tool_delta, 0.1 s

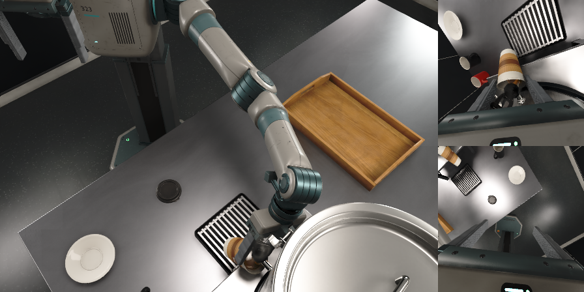R -361 501 576, 0 100 0, -100 0 6, 128. L 93 853 247, -30 91 -28, 85 39 36, 77. Camera 1976, 0 83 56, 100 -1 0

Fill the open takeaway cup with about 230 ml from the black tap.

R500500500500500500500 L502502499505500508494
